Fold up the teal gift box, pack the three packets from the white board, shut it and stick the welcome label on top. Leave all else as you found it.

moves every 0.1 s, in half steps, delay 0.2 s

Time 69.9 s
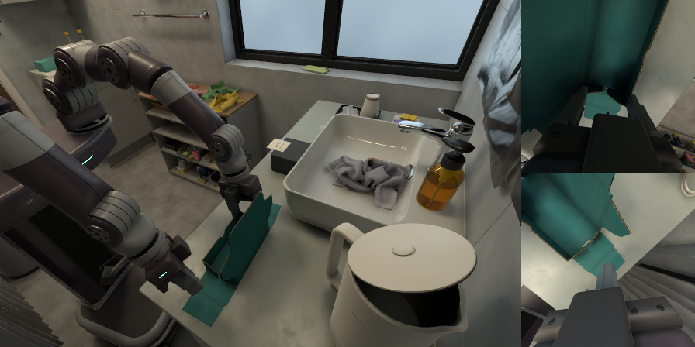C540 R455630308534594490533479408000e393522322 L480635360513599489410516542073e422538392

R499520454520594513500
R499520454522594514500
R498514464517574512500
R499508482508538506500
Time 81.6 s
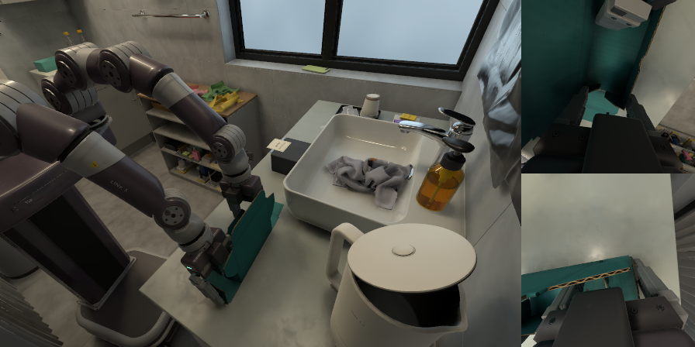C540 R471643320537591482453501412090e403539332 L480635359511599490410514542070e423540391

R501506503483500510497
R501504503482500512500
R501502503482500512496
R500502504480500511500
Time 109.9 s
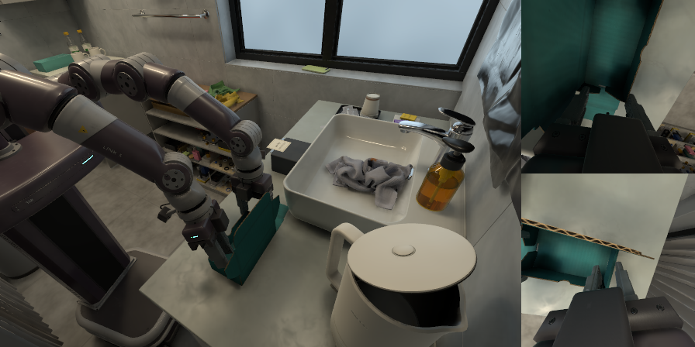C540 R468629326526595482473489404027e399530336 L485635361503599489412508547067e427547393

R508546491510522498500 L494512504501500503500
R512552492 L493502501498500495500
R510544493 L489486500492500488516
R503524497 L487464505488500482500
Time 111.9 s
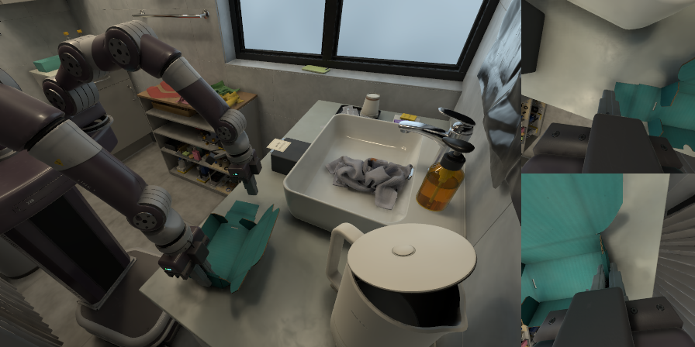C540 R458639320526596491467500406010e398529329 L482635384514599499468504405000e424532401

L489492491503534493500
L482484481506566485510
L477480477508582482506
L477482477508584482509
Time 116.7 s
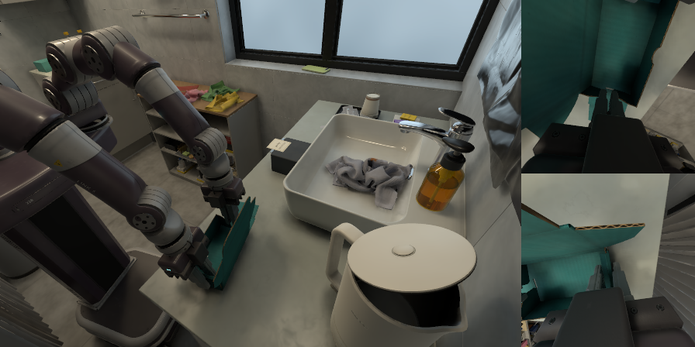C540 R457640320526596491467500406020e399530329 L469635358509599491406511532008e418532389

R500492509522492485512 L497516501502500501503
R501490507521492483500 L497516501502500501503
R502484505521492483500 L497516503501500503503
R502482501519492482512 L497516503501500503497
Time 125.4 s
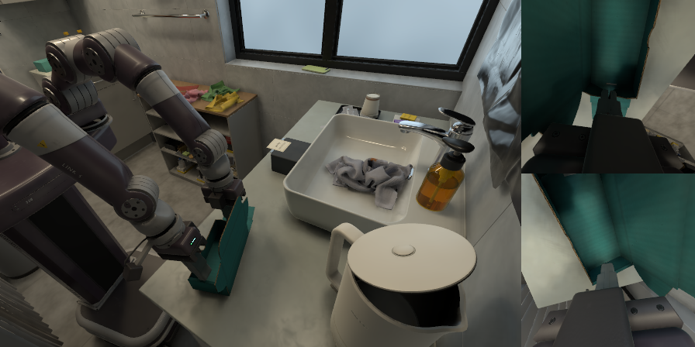C540 R458632319533594488588465468000e396523329 L469636358509599491406512532002e418533389

R496516498 L499452526497476501500
L501458546497452503500
L508476556495428502500
L516494557494412504495
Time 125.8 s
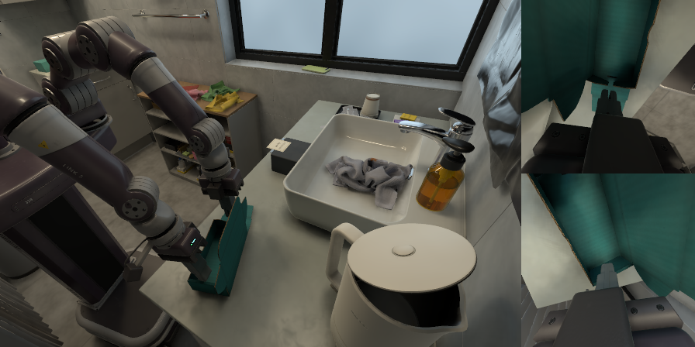C540 R458632319533594487588465468000e396523329 L468629363510599491402511515003e416526393

L523506556492406503500
L531514553492406503500
L537518545493406501500
L541522540493404501500
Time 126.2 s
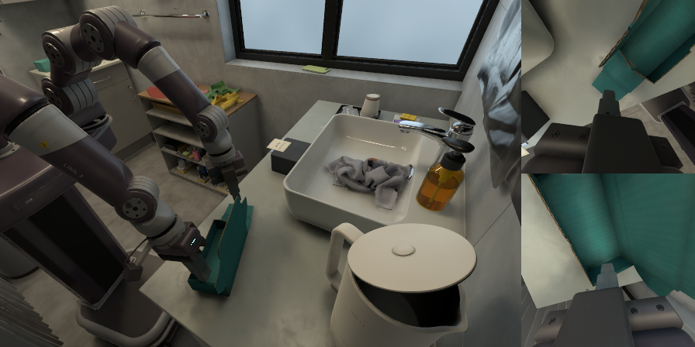C540 R458632319533594487588465468000e396523329 L472629373513599493409509460000e417525398

L542524538493404501500
L536520531493420501500
L519510517496454500500
L505502504
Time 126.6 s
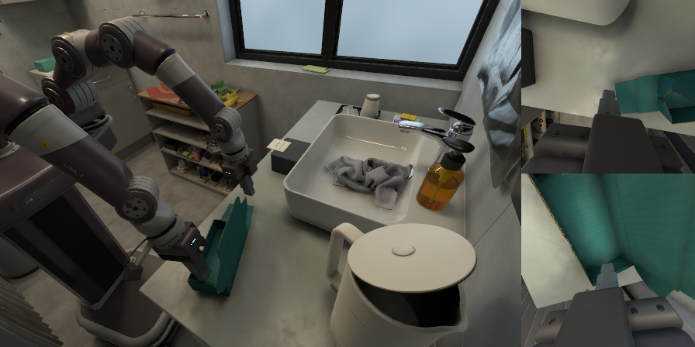C540 R458632319533594487588465468000e396523329 L481634383514599497460503409000e423532402

hold
hold
hold
hold
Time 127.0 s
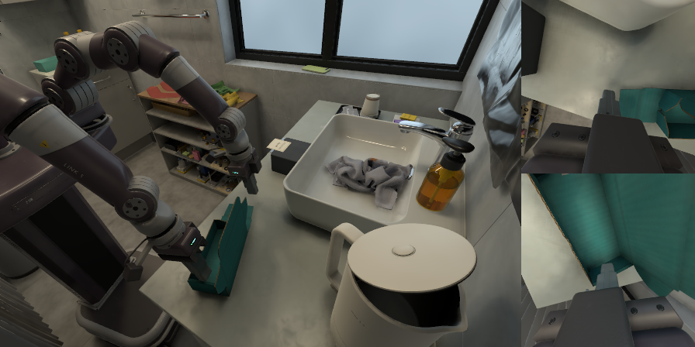C540 R458632319533594487588465468000e396523329 L482634383515599498466503406000e424532402

L501500498
hold
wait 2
R497502501501484498500 L493500495500494500500
R499490497501470494500 L488500493500490500500
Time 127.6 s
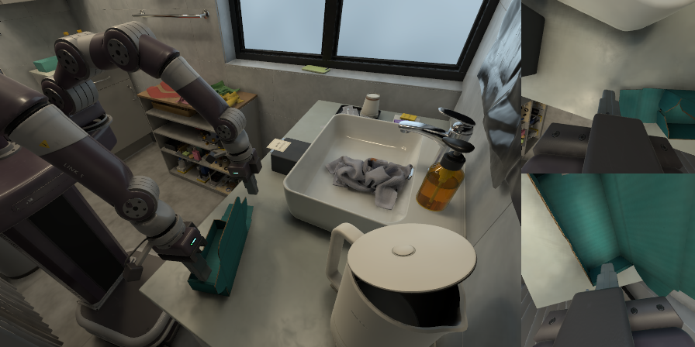C540 R458632319533594487588465468000e396523329 L482635383515599498466503406000e424533402

R512486483501476494500 L485500494500488500500
R523490473 L483498495500488500500
R520502480 L483498495500488500500
R508512492 L485500494500488500500
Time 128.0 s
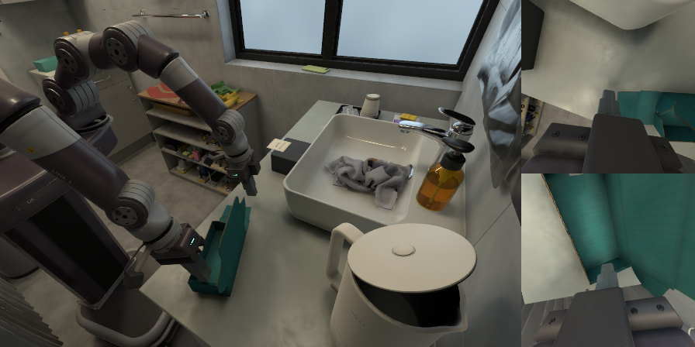C540 R460631316537593492591462481000e395523326 L480635382515599499473503404000e422531401

R500516500
R498518504
hold
hold
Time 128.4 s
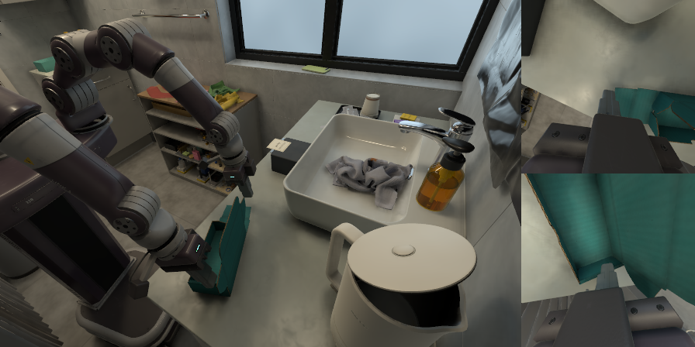C540 R462632315538592492590461481000e396525325 L478635381515599500479503402000e422531400

hold
hold
L497522503500496500500
L495542507500492500500
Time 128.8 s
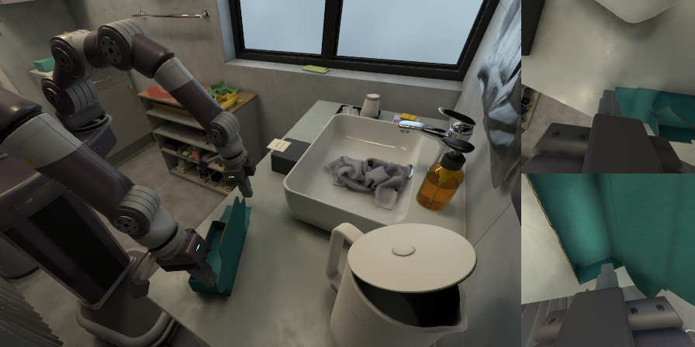C540 R462632315538592492590461481000e396525325 L478635381515599500479503402000e422531400

L495542507
L497528501
L500518496
L499514493
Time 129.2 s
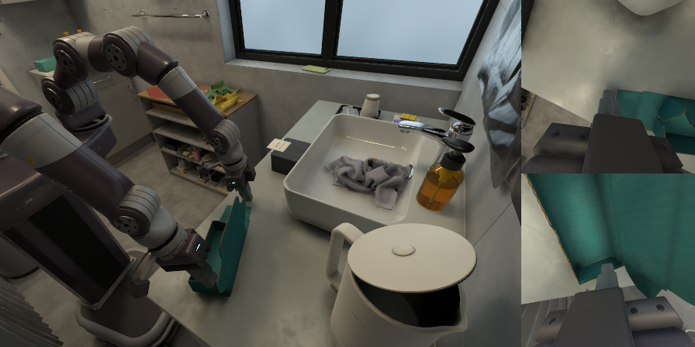C540 R462632315538592492590461481000e396525325 L477641382515599501482503402000e423535399

L498506486
L494504478
L496500479
L498494486
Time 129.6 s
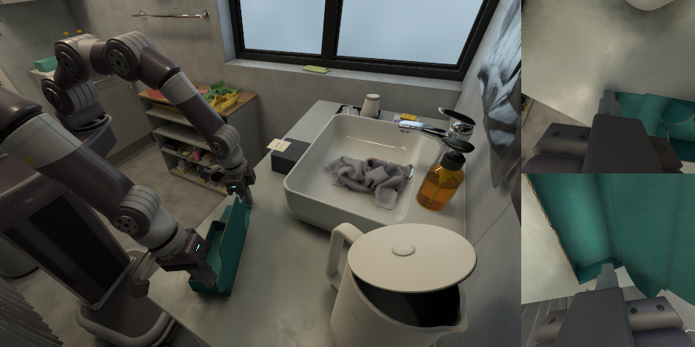C540 R462632315538592492590461481000e397525325 L477644381515599501482503402000e424537399

L499486488496500500500
L499478488490500502500
L498474484484502502500
L495474481481502505500
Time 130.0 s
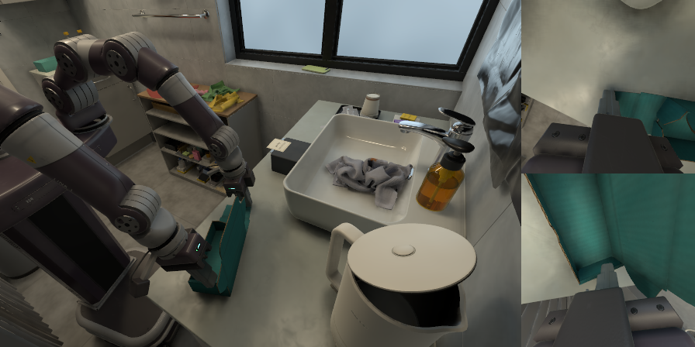C540 R462632315538592491590462481000e396525325 L477642380515599500482503402000e423536398

L493476475476504505500
L493480471473504506500
L493492466474504504500
L494502464479504504500
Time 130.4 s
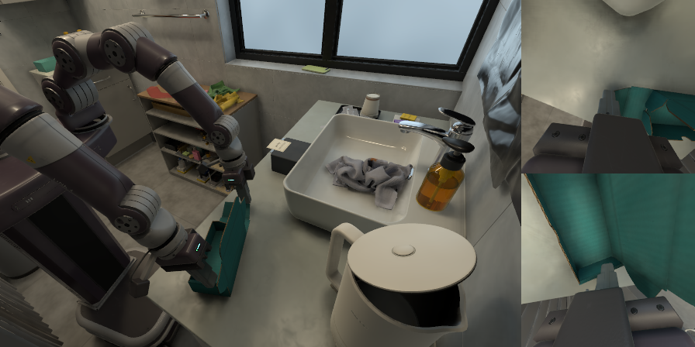C540 R462632315538592491590461481000e397525325 L476637377512599488481491402000e423532401

L498504475486502502500
hold
hold
hold
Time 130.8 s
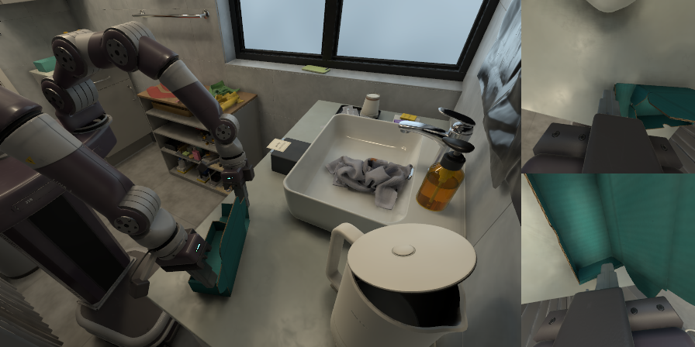C540 R462632315538592492590461481000e396525325 L475637371509596473479476405000e423533403

hold
L498516499496498500500
L497534497493498501500
L496540494492498503500
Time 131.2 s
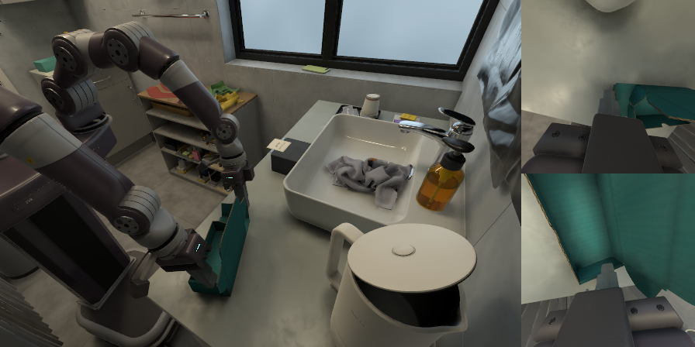C540 R462632315538592492590461481000e396525325 L476637371510596473479475405000e423534403

L497532492493500501500
L496530485
L494526480
L493520482501500498500
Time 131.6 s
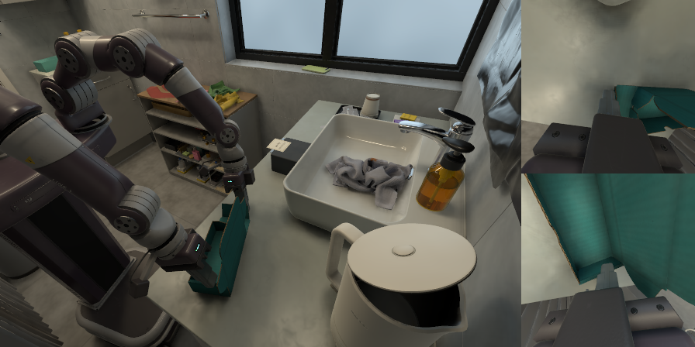C540 R462632315538592491590461481000e397525325 L475641371509594467480469407000e425537404

L494514484500500496500
L492506483498500490500
L491496481498502484500
Re504510500 L490486478496502479500e478472490
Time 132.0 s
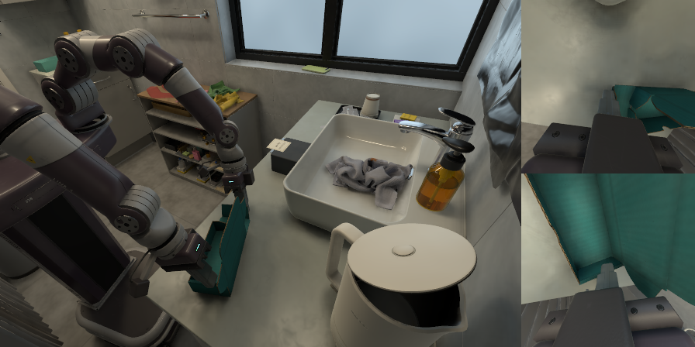C540 R462632315538592491590461481000e397525325 L475641370510594467481470407000e424536403

L491480476493502475500
L493484482495502482500
hold
hold
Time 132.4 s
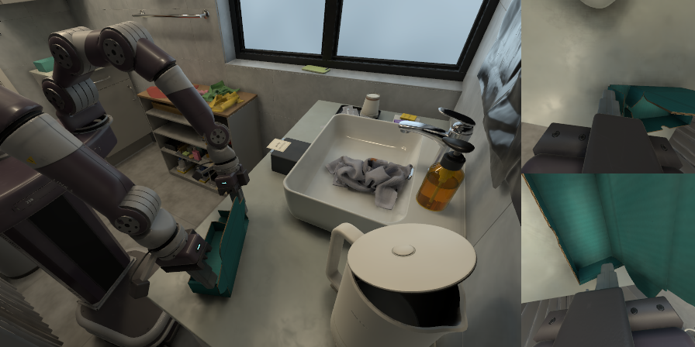C540 R462632314538592491590461481000e396525325 L474639367521592466477471407000e420532402

hold
hold
hold
hold
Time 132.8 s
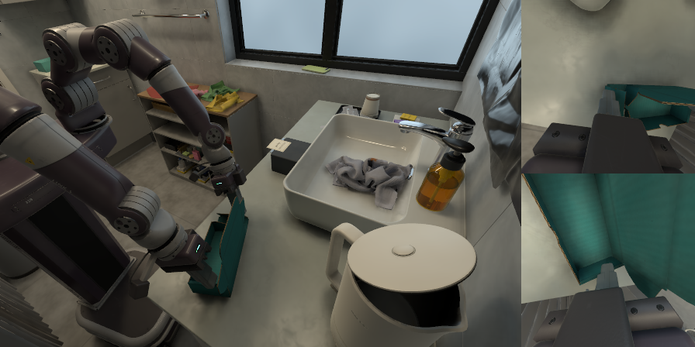C540 R462632314538592492590461481000e396525325 L473638366523591465476471407000e419531402

Re504510502 Le489510504
Re505512498 Le482518507
Re506512501 Le477522507
Re505510502 Le477522507
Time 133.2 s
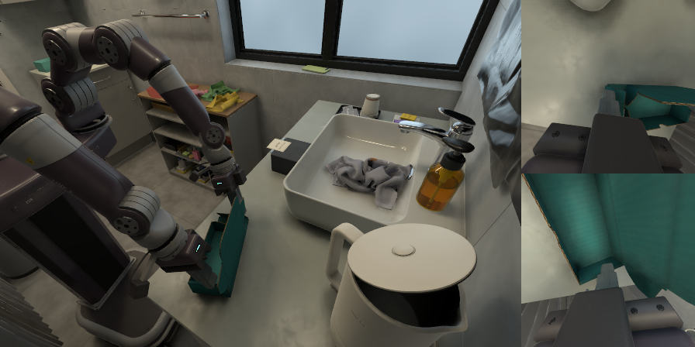C540 R462632314538592491590461481000e396525325 L473638366523591465476471408000e418532402

Re505510502 Le476526509
Re505510502 L500498500e476528509
L501492512506492496500e476508505
L502484529515480491500
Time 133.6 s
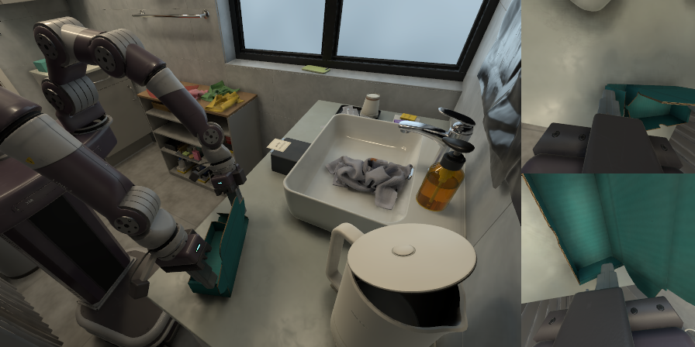C540 R462632314538592491590461481000e396525325 L473638366523591465476471408000e414537404

L501470533522480485500
L500458524525488483500
L499454508526496481500
L498470484524498486500
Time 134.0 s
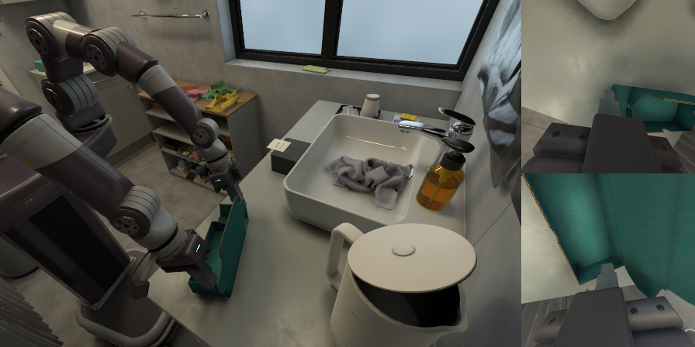C540 R462632314538592491590461481000e396525325 L474633371533592478484483403000e409530403

L496488465520500494532
L494496458
L493500457504500500540
L494504460500498500531
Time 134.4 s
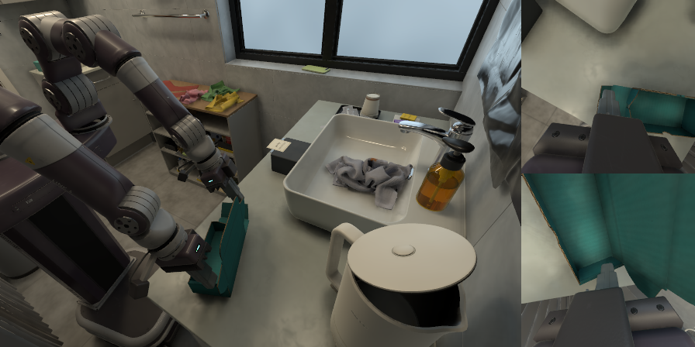C540 R462632314538592492590461481000e396525325 L473628368540591493484499401025e405529396

L494514464500500500540
L495534476498500499531
L498552486
L497556488
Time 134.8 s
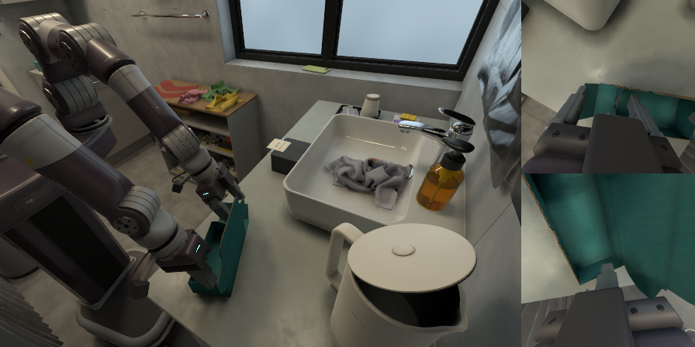C540 R462632314538592492590461481000e396525325 L472630360540591494484500401094e405533392

L496546483
L498532486
L499522493
L498518499
